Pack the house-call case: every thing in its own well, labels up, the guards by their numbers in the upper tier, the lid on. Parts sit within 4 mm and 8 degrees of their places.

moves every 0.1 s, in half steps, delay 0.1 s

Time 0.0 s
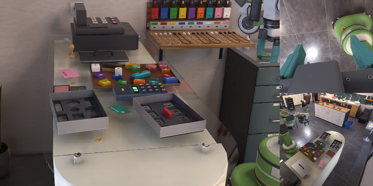C523 R634617635500600500474500597094e710579662

hold
R500496500
R500484500e500484500
R500468500e500468500
R501456502e500458500
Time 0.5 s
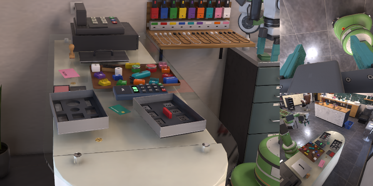C523 R634615635500600500474500597094e710577662

R501448502e500454500
R500444500e498450501
R500458500e500458500
R500462500e500460500
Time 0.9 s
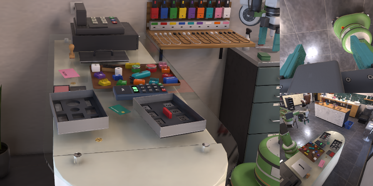C523 R634604635500600500474500597094e709567662

R500460500e500460500
R500460500e500460500
R500458500e500460500
R500460500e500460500
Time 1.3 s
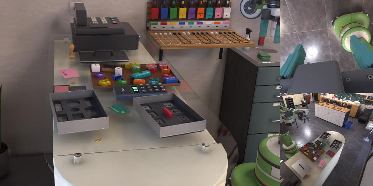C523 R634596635500600500474500597094e709559662

R500462500e500462500
R500468500e502466499
R500480500e502474499
hold
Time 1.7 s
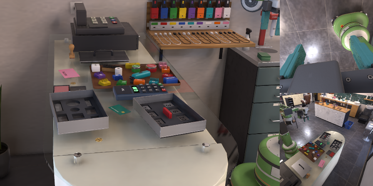C523 R634588635500600500474500597094e709551662

hold
hold
hold
hold
hold
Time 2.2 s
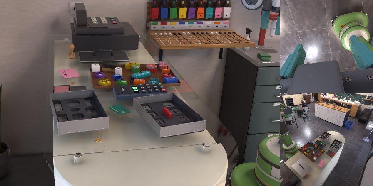C523 R634588635500600500474500597094e710549662

B503503500
B508508499
B514515498
B520520497
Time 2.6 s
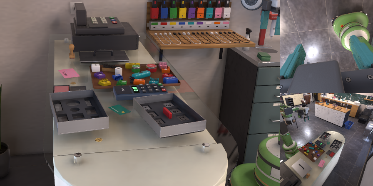C523 R632588632500600500474500597094e708549660

B525525496
R498500501 B529530495
B533535495
B537538495
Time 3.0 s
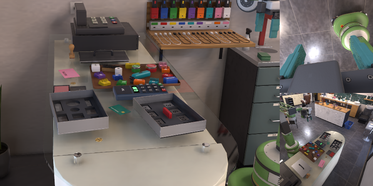C523 R623588619500600500476500597094e700549647

B540541494
B543543493
B544545493
B544545494
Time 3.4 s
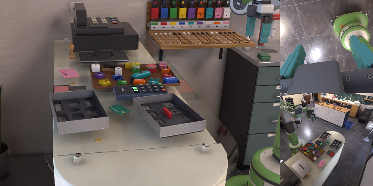C523 R607588598500600500477500597094e686549625

B544545494
B543544494
B541542494
B539539494
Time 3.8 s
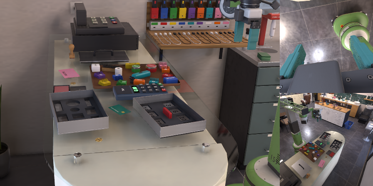C523 R591589576500600500479500598094e670549602

B536536494
B532532495
B527528496
B522523497
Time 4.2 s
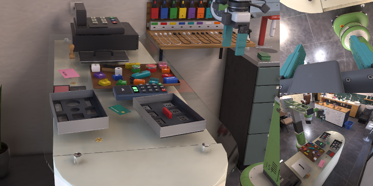C523 R577588559500600500481500598094e656549583

B516517498
B511511498
B505506499
hold
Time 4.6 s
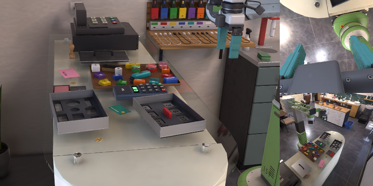C523 R572588552500600500482500598094e649549574

hold
hold
hold
hold
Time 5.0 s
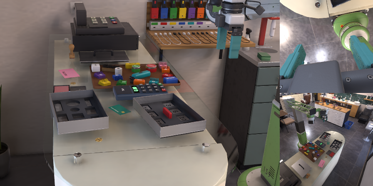C523 R572588552500600500482500598094e649549573

R481506498e487482493
R458516497500500500496e471464483
R423534508e444476457
R396552524500500500493e419498434
